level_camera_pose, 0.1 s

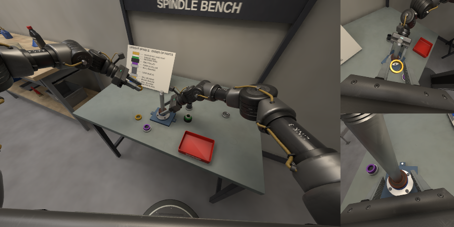R -41 546 534, -76 65 9, 12 0 99, 71. L -165 371 530, 77 64 4, 4 0 -100, 35. Camera 625, 0 74 67, 100 0 0
R490637383424565509512500599071 L459593382577564504504500400035

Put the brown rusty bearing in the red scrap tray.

R489637384424565510513500599071 L457593382576564503504500400024
